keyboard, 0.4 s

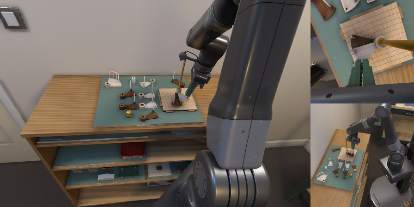R 177 451 579, -21 98 3, 15 1 99, 3. Base. Camera 1409, 5 67 74, 100 -7 0

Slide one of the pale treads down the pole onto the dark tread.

> f7 x3
